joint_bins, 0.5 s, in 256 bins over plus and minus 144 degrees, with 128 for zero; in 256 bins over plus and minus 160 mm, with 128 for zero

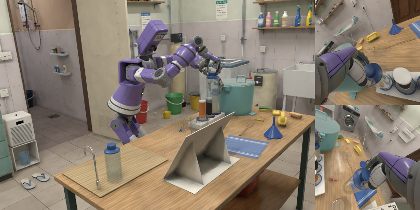R joints 109 39 -44 86 68 -97 16, 585 -204 420, 0 -1 -100, 94 34 0, 36, tips 15 20 125, 24 71 125, 5 72 125, -10 43 55. L joints 120 45 -99 106 59 -70 72, 571 153 228, 0 -1 -100, -100 -8 0, 56, tips 15 -11 124, 23 -83 125, 6 -82 126, -10 -40 66. Torso joints 457. Base. Camera 756 -1975 742, -28 92 -28, 96 28 -5

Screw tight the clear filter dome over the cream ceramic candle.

128 128 128 128 128 128 128 57 128 128 128 128 128 128 128 128 128 128 128 128 127 113 129 113 134 100 167 142 128 126 128 128 129 128 128 130 127 128 128 128 128 128 128 128
